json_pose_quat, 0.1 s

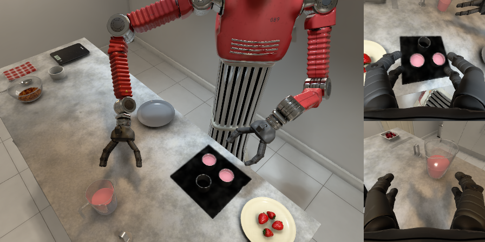R 562 -538 105, 86 3 -51, 3 -100 0, 126, tips 18 -71 147, 18 71 147, -18 71 147, -18 -71 147. L 526 -77 171, 33 -66 -67, -81 -57 17, 93, tips 18 55 147, 18 -55 147, -18 -55 147, -18 55 147. Camera 1075 -281 936, -67 -2 -74, -4 100 1
{"right": {"position": [0.562, -0.538, 0.105], "rotation": [0.008, -0.868, -0.011, -0.497], "gripper": 0.126, "thumb": [0.018, -0.071, 0.147], "index": [0.018, 0.071, 0.147], "middle": [-0.018, 0.071, 0.147], "ring": [-0.018, -0.071, 0.147]}, "left": {"position": [0.526, -0.077, 0.171], "rotation": [0.252, 0.827, -0.390, 0.317], "gripper": 0.093, "thumb": [0.018, 0.055, 0.147], "index": [0.018, -0.055, 0.147], "middle": [-0.018, -0.055, 0.147], "ring": [-0.018, 0.055, 0.147]}}

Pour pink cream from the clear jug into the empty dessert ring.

{"right": {"position": [0.577, -0.540, 0.097], "rotation": [-0.031, -0.846, 0.051, -0.529], "index": [0.018, 0.071, 0.146], "middle": [-0.018, 0.071, 0.146], "ring": [-0.018, -0.071, 0.146]}, "left": {"position": [0.535, -0.108, 0.150], "rotation": [0.188, 0.852, -0.381, 0.306], "gripper": 0.094}}
